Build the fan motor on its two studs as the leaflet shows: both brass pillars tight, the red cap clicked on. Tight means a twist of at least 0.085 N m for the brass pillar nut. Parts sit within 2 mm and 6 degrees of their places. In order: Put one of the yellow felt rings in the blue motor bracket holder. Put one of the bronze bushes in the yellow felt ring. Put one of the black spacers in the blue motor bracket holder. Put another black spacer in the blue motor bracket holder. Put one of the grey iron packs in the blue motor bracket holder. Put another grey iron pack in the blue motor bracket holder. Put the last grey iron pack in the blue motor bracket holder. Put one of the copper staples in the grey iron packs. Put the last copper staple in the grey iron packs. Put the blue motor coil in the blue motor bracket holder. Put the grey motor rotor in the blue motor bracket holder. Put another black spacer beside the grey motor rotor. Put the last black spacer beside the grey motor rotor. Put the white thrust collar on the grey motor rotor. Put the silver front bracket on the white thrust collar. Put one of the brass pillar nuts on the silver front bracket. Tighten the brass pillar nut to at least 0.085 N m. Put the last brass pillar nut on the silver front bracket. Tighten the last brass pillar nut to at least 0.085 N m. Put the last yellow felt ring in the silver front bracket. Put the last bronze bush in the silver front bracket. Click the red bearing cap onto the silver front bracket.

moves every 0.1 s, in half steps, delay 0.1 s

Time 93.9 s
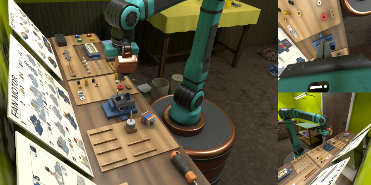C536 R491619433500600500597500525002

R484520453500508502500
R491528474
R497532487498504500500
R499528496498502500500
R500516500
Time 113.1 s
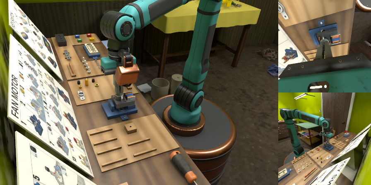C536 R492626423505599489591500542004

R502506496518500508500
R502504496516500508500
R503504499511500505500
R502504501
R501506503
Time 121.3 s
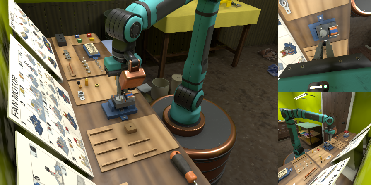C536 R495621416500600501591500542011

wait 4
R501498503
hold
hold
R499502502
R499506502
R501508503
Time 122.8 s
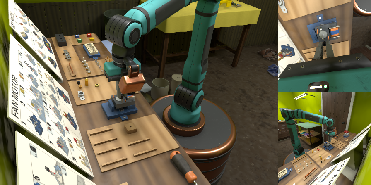C536 R495626416500600500591499542011

R501522503
R501516503
hold
hold
hold
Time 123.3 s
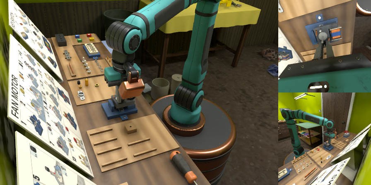C536 R495630416500600500591499542011

R501498503499500502508
hold
hold
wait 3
R502496501
R500484500
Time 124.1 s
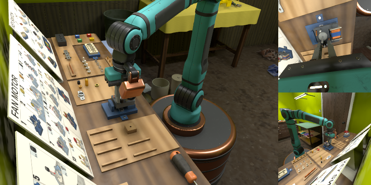C536 R495630416500600500591500542019

R499468502
R498452504
R497444505
R490452513
R478464523
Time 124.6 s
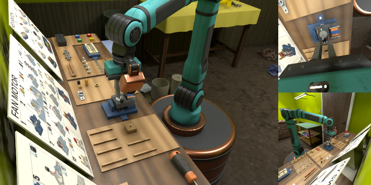C536 R494623417500600500591500542019

R459480541
R442490555
R423494570
R412496581
R405498586500500500500
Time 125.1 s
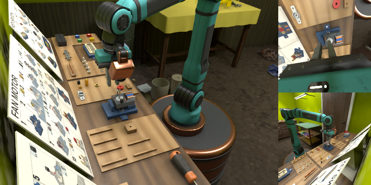C536 R484619426500600500591500542019

R404498588
R403500590
R403504590
R405518586
R412534580
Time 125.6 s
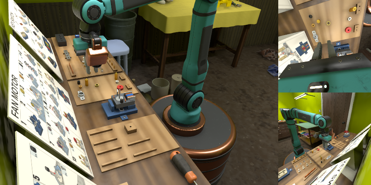C536 R462619445501600499591500542019

R430558565
R450576547
R472578527
R487564514
R497536505
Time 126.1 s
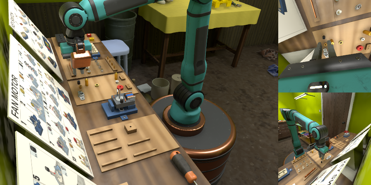C536 R447632459501600500591500542019

hold
hold
R503498499
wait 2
R502498501
hold
R503498499
hold
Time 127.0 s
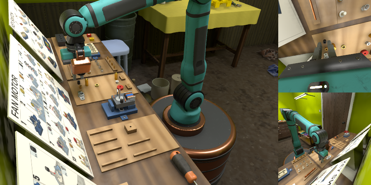C536 R446637459500600500591500542019

hold
hold
R502504501
R502510501
R502514501
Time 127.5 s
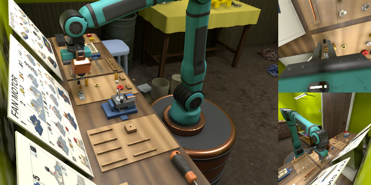C536 R446638459500600500591500542019

R502514501
R502514501
R502510501
R502506501
R502502501
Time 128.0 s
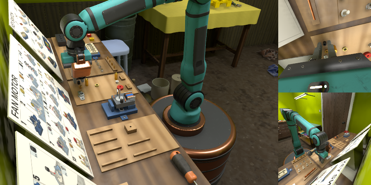C536 R446641459500600500591500542019

hold
R503498499500500500489
hold
hold
hold
R502494501
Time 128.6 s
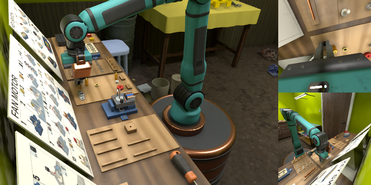C536 R446642459500600500591500542011

R502476501
R505452498
R516422490
R532404479
R553404461
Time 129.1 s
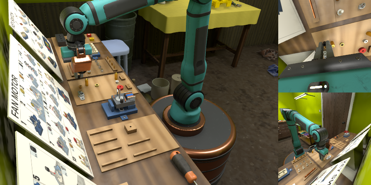C536 R448632458500600500591500542011

R574418446
R590444434
R599464429
R605482425
R606492423
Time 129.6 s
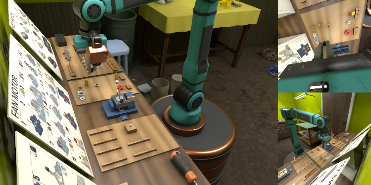C536 R466618444500600500591500542011

R602498426
R595500432
R576504445
R556510460
R533522476
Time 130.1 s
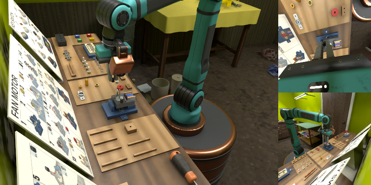C536 R486618429499600500591500542011

R518528489
R508520497
hold
hold
hold
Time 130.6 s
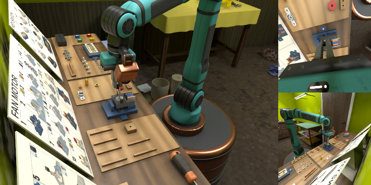C536 R490622427500600500591500542011

R502502501
R502504501
R502506501
R501506503
R501508503
R501510503
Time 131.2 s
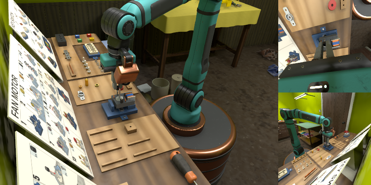C536 R490624427500600500591500542011

R502514501
R502518501
R502520501
R501520503
R501516503
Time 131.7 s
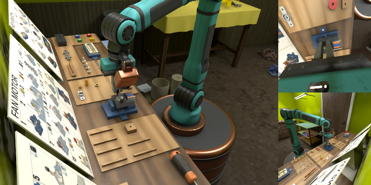C536 R490628427500600500591500542011

R502512501
hold
hold
hold
R502498501500500500509
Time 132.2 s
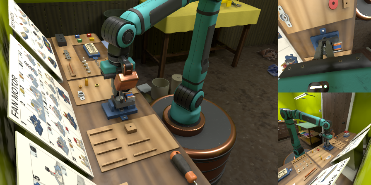C536 R490630427500600500591500542011

hold
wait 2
R499496502
R499484502
R501470503
R502456505
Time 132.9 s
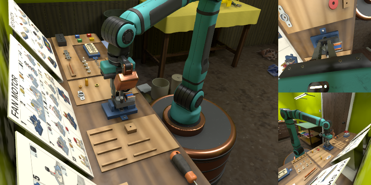C536 R490630427500600500591500542020

R500450509
R500456520
R498466532
R495480557
R494490579
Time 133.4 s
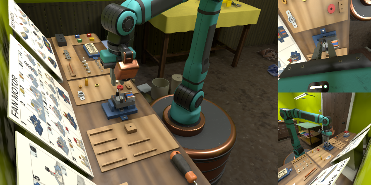C536 R489620430500600500591500542020

R492498602
R493504616
R491516619
R493534611
R493558587
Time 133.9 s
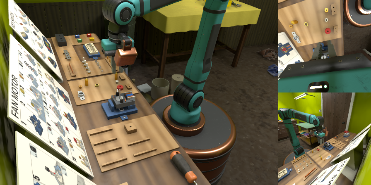C536 R487621452500600500591500542020

R496574562
R497574536
R501562518
R501536507
hold
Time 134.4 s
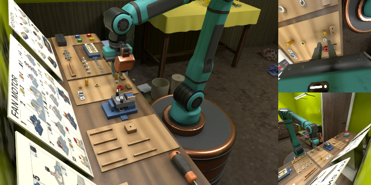C536 R486635465500600500591500542020

hold
R502498501
hold
R502500501
R502504501
R502510501
R502514501
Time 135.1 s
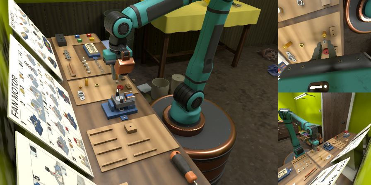C536 R486638465500600500591500542020

R502516501
R502514501
R502510501
R500506500
hold
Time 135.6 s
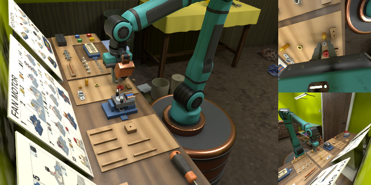C536 R486642465500600500591500542020

R502500501
R502500501500500500489
hold
hold
hold
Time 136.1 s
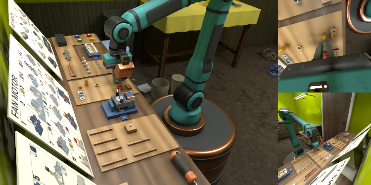C536 R486642465500600500591500542012

R502494501
R502478501
R503454499
R502424490
R505406476
R507402452
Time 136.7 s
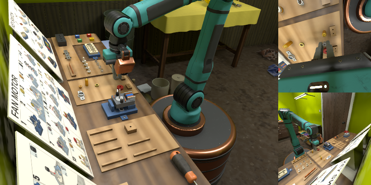C536 R486635465500600500591500542012

R510410430
R515434406
R517458391
R520480381
R518492380
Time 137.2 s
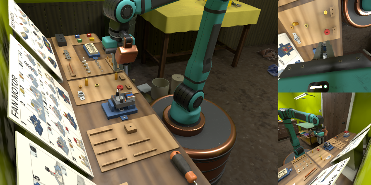C536 R489618448500600501591500542012

R517498387
R515502401
R512506431
R507510457
R504510482
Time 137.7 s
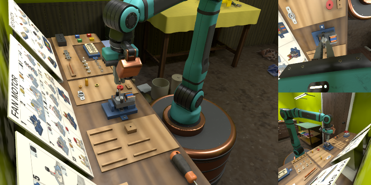C536 R492617424500600501591500542012

hold
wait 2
R502498501
hold
R502500501
R501502503
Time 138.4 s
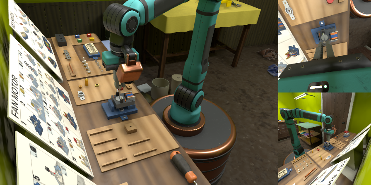C536 R492619421500600500591500542012

R501506503
R501506503
R501508503
R501508503
R500512500
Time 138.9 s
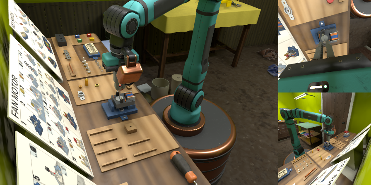C536 R492620422500600500591500542012

R500516500
R500524500
R502528501
R502530501
R502526501
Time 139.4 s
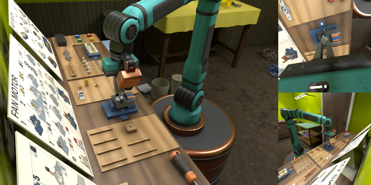C536 R492625421500600500591500542012

R501520503
R501514503
R501510503
hold
hold
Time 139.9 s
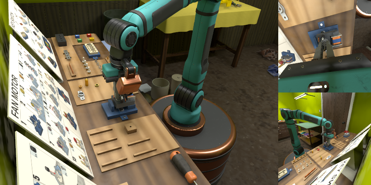C536 R492630421500600500591500542012

hold
R502498501500500500515
R502498501500500500506
hold
hold
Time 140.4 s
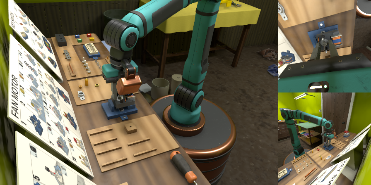C536 R492630421500600500591500542024

R501490503
R501478503
R501460503
R499442502
R497436503
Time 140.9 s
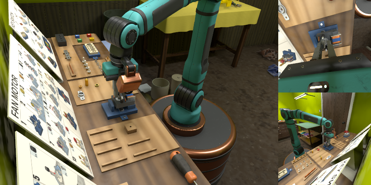C536 R492627421500600500591500542018

R489444506
R477460511
R462476520
R441486528500500500509
R420492536
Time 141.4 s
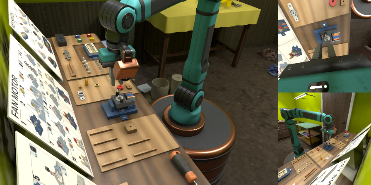C536 R488617423500600500591500542018

R400498544
R391504549
R394520548
R402540545
R419564537
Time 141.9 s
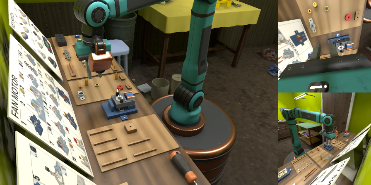C536 R466617432501600500591499542027

R441584528
R466586517
R485574508
R496548505
R499524502
